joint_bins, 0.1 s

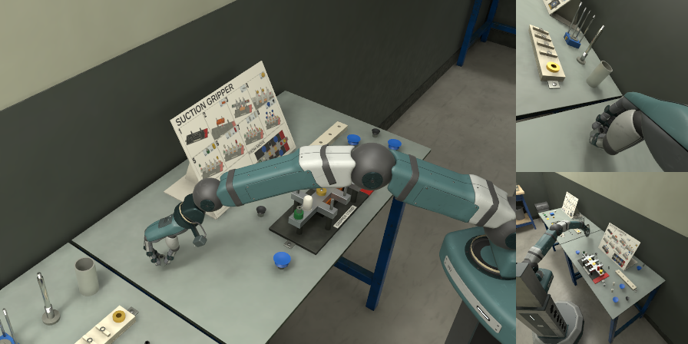R joints 23 64 52 27 0, 774 -293 865, 1 0 -100, 92 -40 1, 6, tips 17 36 124, 24 57 125, 5 56 125. Torso joints 593. Base. Camera 898 680 1906, -27 -74 -62, -95 31 5

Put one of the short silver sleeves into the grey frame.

132 114 152 118 128 0 128 128 128 128 128 128 128 128 128 128 128 128 128
